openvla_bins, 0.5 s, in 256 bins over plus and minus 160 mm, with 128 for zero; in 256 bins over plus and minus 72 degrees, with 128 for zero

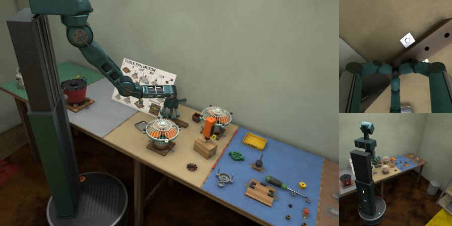R 3 30 1609, -7 82 56, -18 54 -82, 18, tips 0 -17 136, 15 9 137, -16 9 136. Base. Camera 1747, 7 -82 -56

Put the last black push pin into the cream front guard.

128 129 129 128 128 128 0 128 130 127 124 126 127 130 126 127 128 128 128
